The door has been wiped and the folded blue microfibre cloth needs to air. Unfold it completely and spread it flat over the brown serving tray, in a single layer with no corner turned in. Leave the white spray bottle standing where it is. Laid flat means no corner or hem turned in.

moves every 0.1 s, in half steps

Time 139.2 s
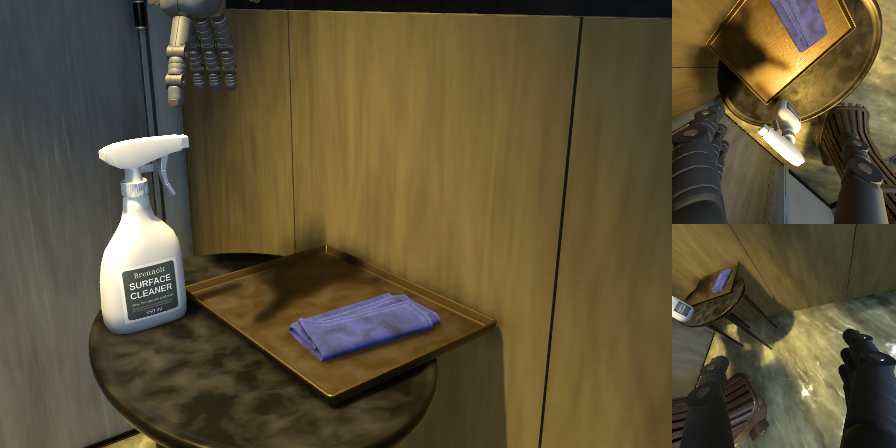C519 R466558259543561566563531429126t500425645i523574647m500574647r477574647e367492254 L454530474500600500485500401126t500576645i523426647m500426647r477426647e383433503

Lt500499500i500501500m500501500r500501500
L510506501500496494500t500491500i500509500m500509500r500509500
L526518502501490484500t500488500i500512500m500512500r500512500
L545532501502482472500t500489500i500511500m500511500r500511500
L562546497501476463500t500491500i500511500m500511500r500511500
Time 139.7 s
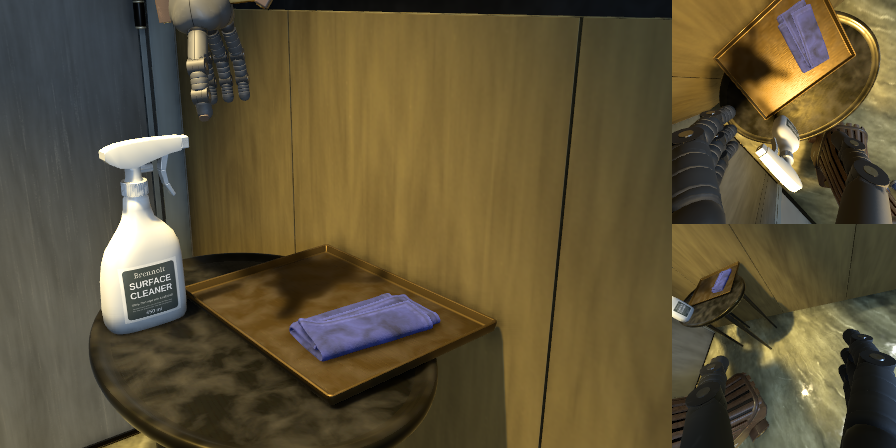C519 R466558259543561566563531429126t500425645i523574647m500574647r477574647e367492254 L462535474515599501495502400108t500564645i523438647m500438647r477438647e379443501

L572552493502472456500t500493500i500511500m500511500r500511500
L576554485504468455500t500494500i500511500m500511500r500511500
L577552481505466453500t500494500i500511500m500511500r500511500
L577550475505464453500t500493499i500511500m500511500r500511500
L574548473508464453500t500492499i500511500m500511500r500511500
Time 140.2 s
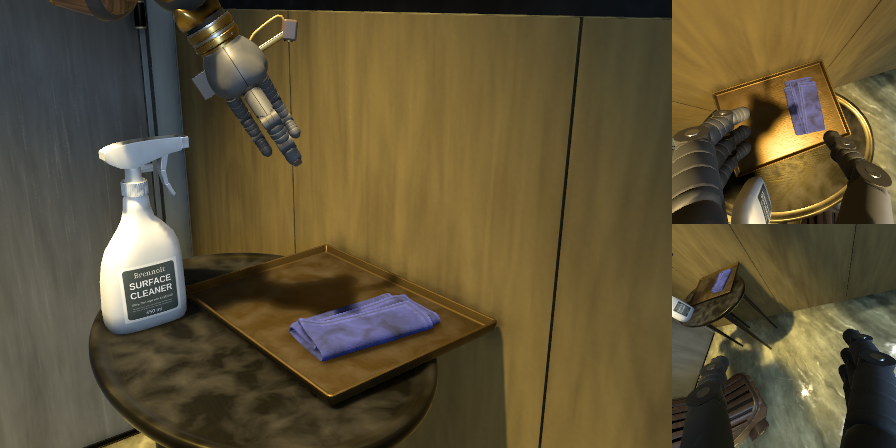C519 R466558259543562566563531429126t500425645i523574647m500574647r477574647e367492254 L484550470552584515527500404083t500555645i523455647m500455647r477455647e371479480

L567546472511466458500t500491500i500511500m500511500r500511500
L561542469514470464500t500491500i500512500m500512500r500512500
L558540469514474467500t500490500i500512500m500512500r500512500
L552532469512480475500t500490500i500511500m500511500r500511500
L543520471511486485500t500490500i500506500m500506500r500506500
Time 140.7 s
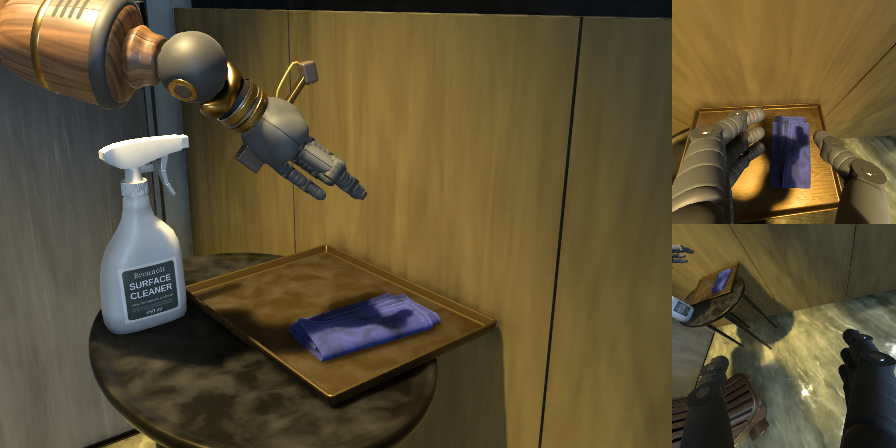C519 R466558259543562566563531429126t500425645i523574647m500574647r477574647e367492254 L500560462567564537549499413054t500543645i523471647m500471647r477471647e377499448

L525510482507492493500t500489500i500504500m500504500r500504500
L507504493t500488500
Lt500495500
Lt500495499i500504499m500504499r500504499
Li500501500m500501500r500501500
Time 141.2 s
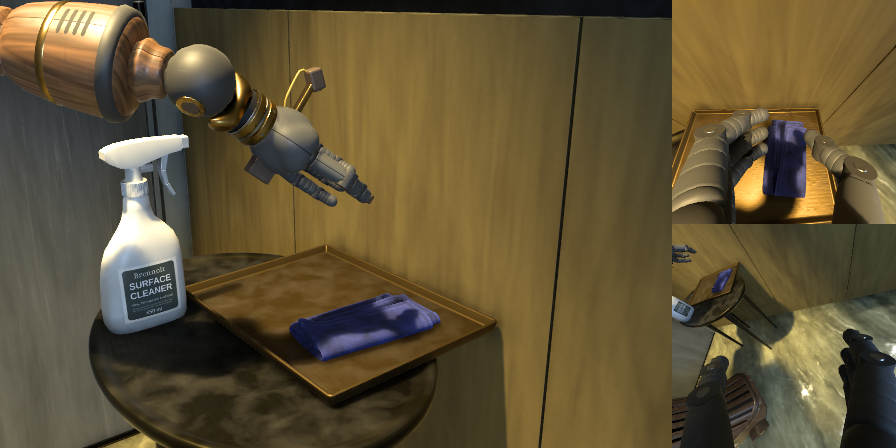C519 R466558259543562566564531429126t500425645i523574647m500574647r477574647e367492254 L502561461567562540551500414040t500532645i523475647m500475647r477475647e380500443

Lt500495498i500502499m500502499r500502499
Lt500495500i500489501m500501500r500506502
Lr500513496
Lt500497501i500489500r500513496
Li500491499r500513495
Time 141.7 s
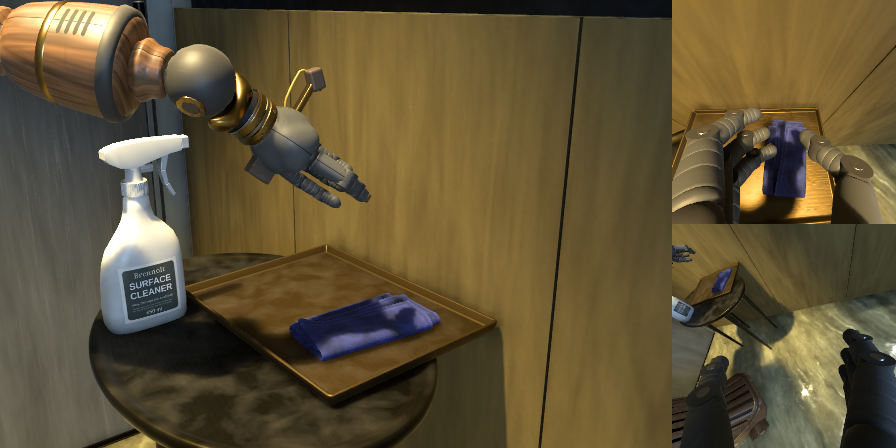C519 R466558259543561566564531429126t500425645i523574647m500574647r477574647e367492254 L502561461567562540551500414033t500527645i523465647m500476646r477487644e380500443

Li500493499m500499500r500512495
Lr500512494
Li500498500r500512494
Lr500511493
Lr500511493
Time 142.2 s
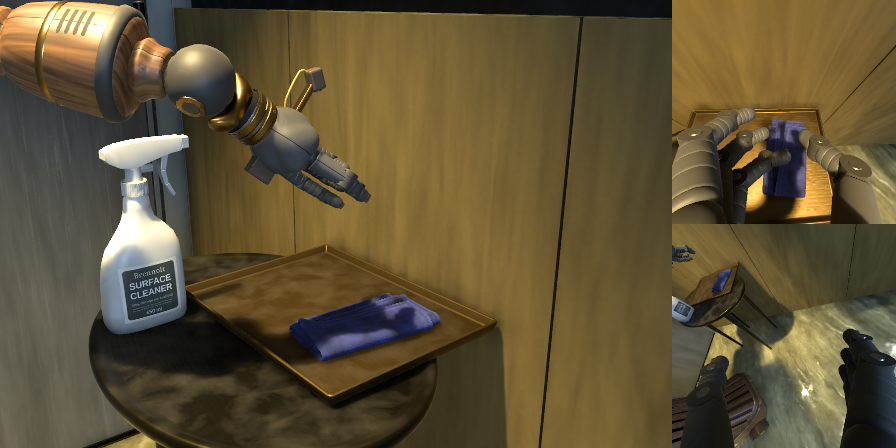C519 R466558259543561566564531429126t500425645i523574647m500574647r477574647e367492254 L502561461567562540551500414033t500526645i523459646m500475646r477504635e380500443

Lr500510492
Lr500510492
Lr500509492
Lr500509491
R500502500 L500502500r500507492
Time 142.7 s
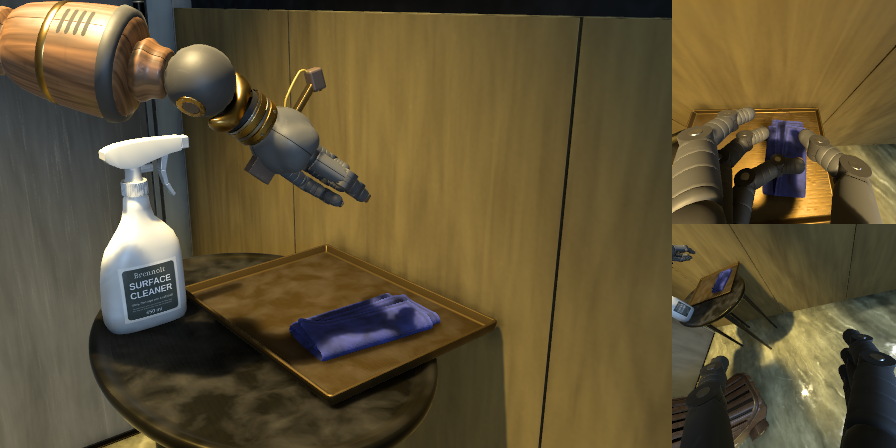C519 R466558259543562566564531429126t500425645i523574647m500574647r477574647e367492254 L502561461567562540551500414034t500526645i523459646m500475646r477518623e380500443

R500512500e500514500 L500512500r500505493e500514500
R500528500e499530499 L500528500r500503494e500530500
R499542501e500540500 L500542500r500502495e500540500
R500550500e504542504 L500550500r500501495e501542496
R500548500e504542501 L500548500r500501495e501542496
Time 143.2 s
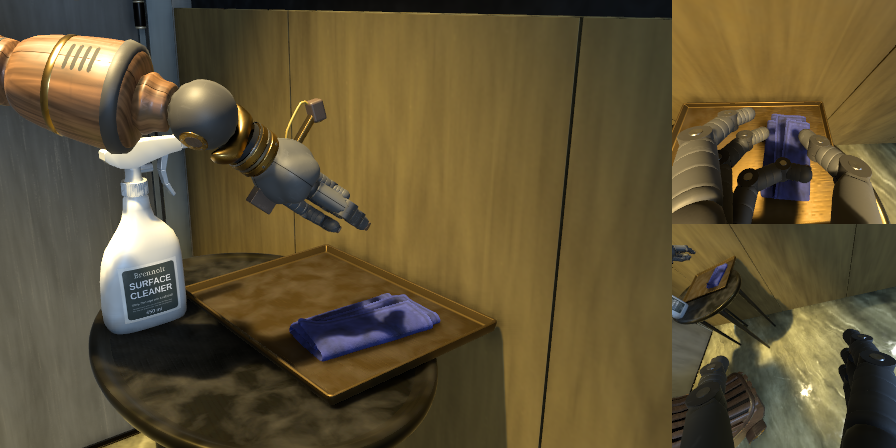C519 R466567259543561566564531429126t500425645i523574647m500574647r477574647e368500255 L502570461567562540551500414034t500526645i523459646m500475646r477522615e381508442

R499540499e500540500 L500540500r500501496e500542500
R499538499e499540499 L499538501r500501496e500540500
R500538500e500540500 L499538501r500500496e500540500
R500538500e500540500 L500538500r500500496e500540500
R500538500e499540499 L500538500r500500496e500540500
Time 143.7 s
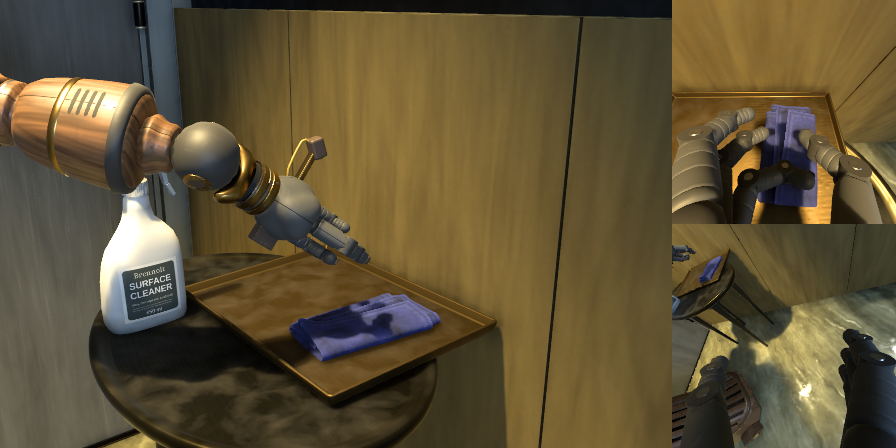C519 R466580259543561566564531429126t500425645i523574647m500574647r477574647e368511255 L502582461567562540551500414034t500526645i523459646m500475646r477523608e381520442

R500530500e494540497 L500530500r500500496e497540503
R500516500e493528496 L500516500r500500496e496528504
Lr500500496
Lr500500496
R499500501 Lr500499496
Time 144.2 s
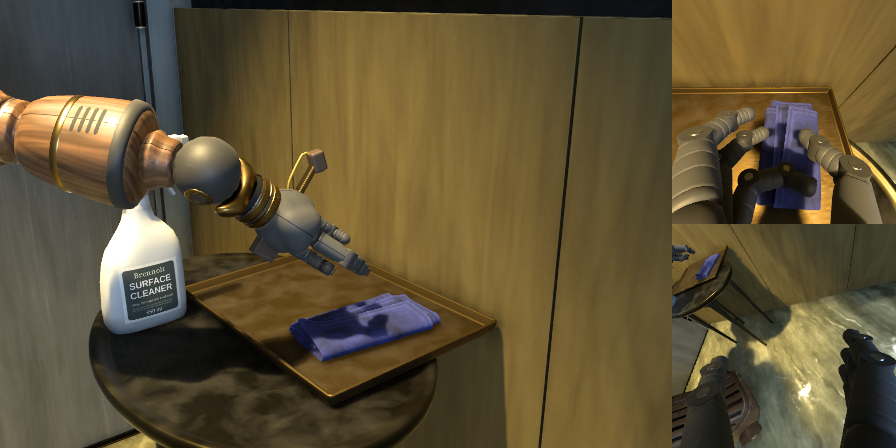C519 R466583259543562566563531429126t500425645i523574647m500574647r477574647e367517254 L502585461567562540551500414034t500526645i523459646m500475646r477523603e380525443

Lr500499496
Lr500499496
L500506500500500503500
L503518500499500510500
L508530500497498519500
L513540501494498524500
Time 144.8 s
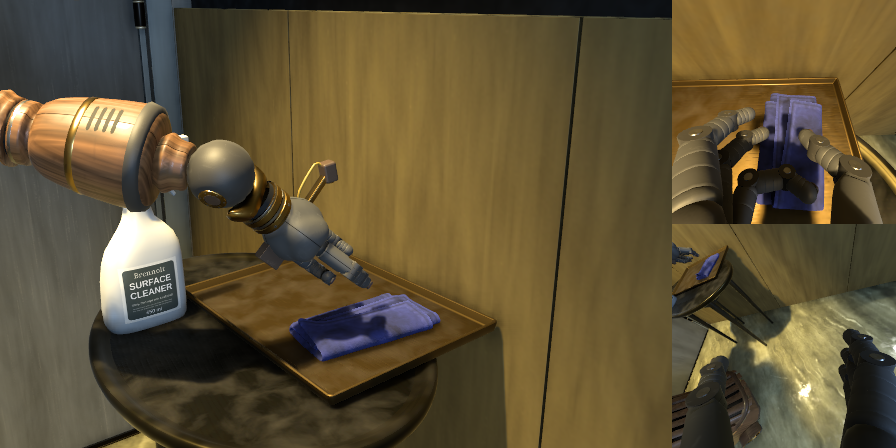C519 R466583259543561566564531429126t500425645i523574647m500574647r477574647e367517254 L503591461561569539552503414034t500526645i523459646m500475646r477522597e385525441

L511542500494498524500
L507540498495500517500
L503534500498500509500
L500528500
L499518499
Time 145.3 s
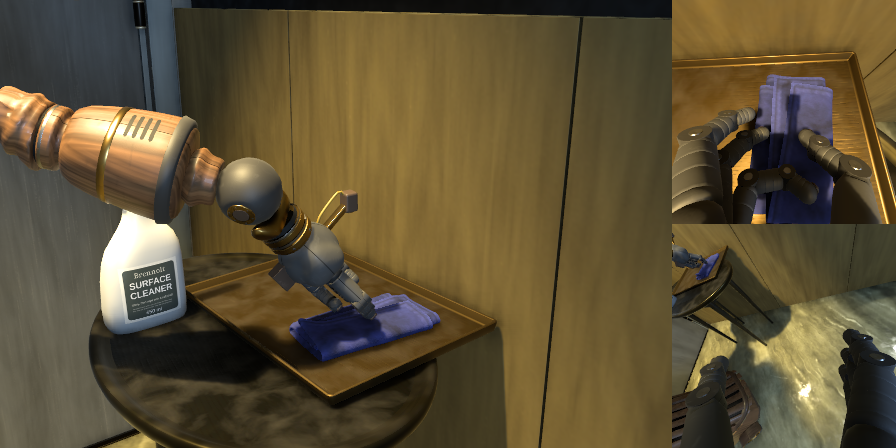C519 R466583259543562566564531429126t500425645i523574647m500574647r477574647e367517254 L505600461552576538552507415034t500526645i523459646m500475646r477522597e394524438

hold
hold
hold
L499502501
L500506503
L501508501
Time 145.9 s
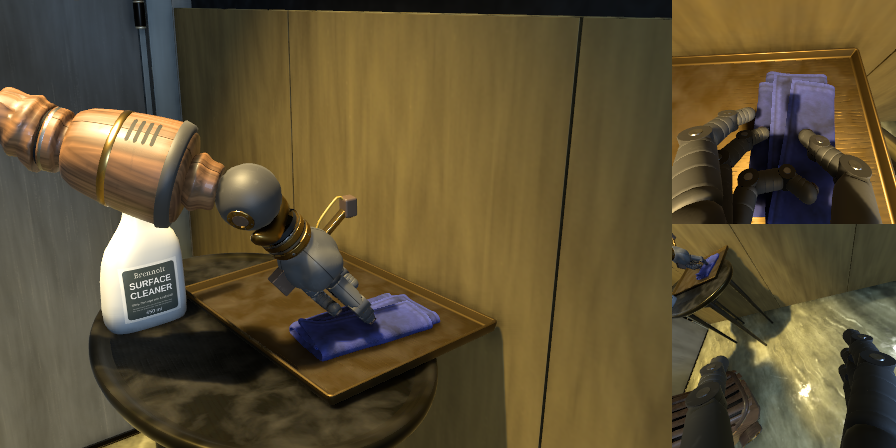C519 R466583259543561566564531429126t500425645i523574647m500574647r477574647e367517254 L504602461552576538552507415034t500526645i523459646m500475646r477522597e395524438

L501508499
L500508500
L500510500
L500512500
L500500500
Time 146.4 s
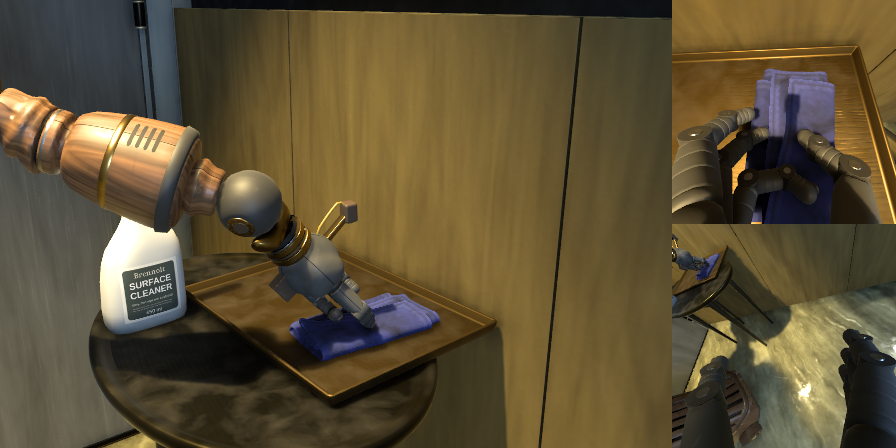C519 R465583259543561566564531429126t500425645i523574647m500574647r477574647e367517254 L505603460553576537552506415032t500525645i523459646m500475646r477522597e396524437

L499498501
hold
hold
hold
hold
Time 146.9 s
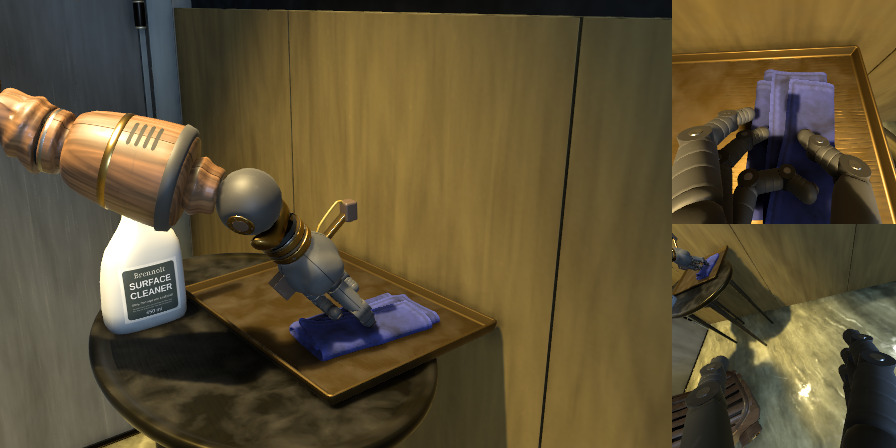C519 R466583259543561566564531429126t500425645i523574647m500574647r477574647e367517254 L505603460553576537552506415032t500525645i523459646m500475646r477522597e395524437

L499506501
L499508501
hold
hold
L499506501t500488500m500506501
